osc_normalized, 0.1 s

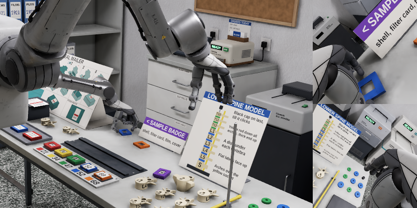R 487 -427 401, 0 0 -100, 100 0 0, 104, tips 9 -10 133, 25 112 135, 7 113 135, -11 113 131. L 812 358 12, 0 0 -100, -96 28 0, 34, tips 14 -16 125, 17 -86 126, 7 -47 80, -11 -43 71. Base. Camera -470 -1332 782, 62 73 -29, 77 -64 5

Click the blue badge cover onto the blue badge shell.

[0.000, 0.000, 0.000, 0.000, 0.000, 0.000, -1.00, 0.000, 0.000, 0.000, 0.000, 0.000, 0.000, 0.000, 0.000, 0.000, 0.000, 0.000, 0.000, 0.000, 0.000, 0.000, 0.000, 0.000, 0.000, 0.34, 0.000, 0.000, 0.000, 0.000, 0.000, 0.000, 0.000, 0.000, 0.000, 0.000, 0.000, 0.000, 0.000, 0.000, 0.000]
